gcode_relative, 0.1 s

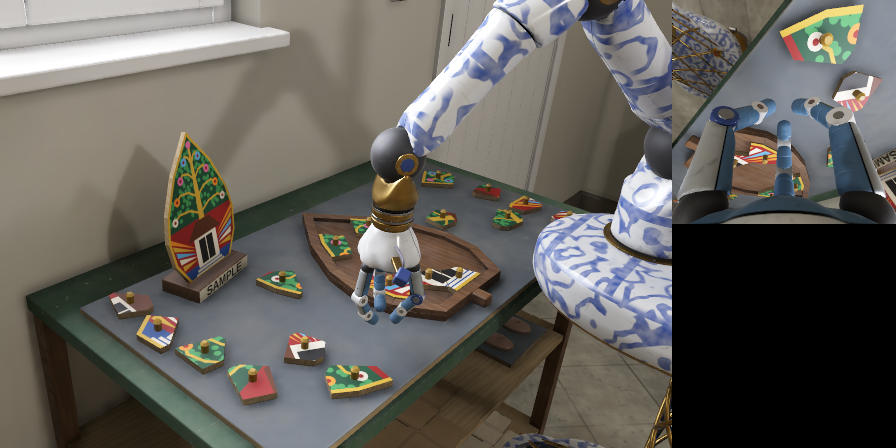R 314 400 89, 0 -1 -100, 95 30 -1, 22, tips 0 -19 147, 16 9 147, -17 10 147. Base. Camera -149 1094 653, 56 -69 -45, -75 -65 6

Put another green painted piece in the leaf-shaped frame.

G91 G1 X-5.4 Y22.8 Z-0.7 A-0.2 B0.3 C3.3 S23.2
